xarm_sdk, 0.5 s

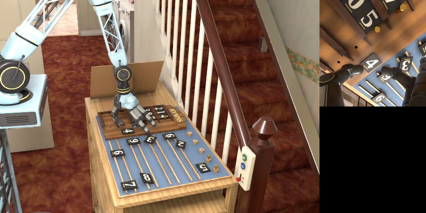R 541 103 57, 9 -7 -99, 81 -57 11, 43, tips 0 -35 158, 30 124 158, 0 31 159, -30 118 162. Camera 387 -1372 936, 18 87 -46, 98 -19 3
arm.set_servo_cartesian([540.6, 102.7, 57.1, 173.7, 0.2, 55.0])
arm.set_gripper_position(240)
arm.move_thumb(0.0, -35.3, 157.9)
arm.move_index(30.3, 123.9, 157.6)
arm.move_middle(0.0, 31.1, 159.5)
arm.move_ring(-30.3, 118.4, 162.5)

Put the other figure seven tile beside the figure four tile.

arm.set_servo_cartesian([538.8, 101.1, 57.2, 172.4, 0.4, 111.3])
arm.move_thumb(0.0, -35.2, 157.9)
arm.move_index(30.3, 124.7, 157.3)
arm.move_middle(0.0, 32.3, 159.8)
arm.move_ring(-30.3, 120.9, 159.8)
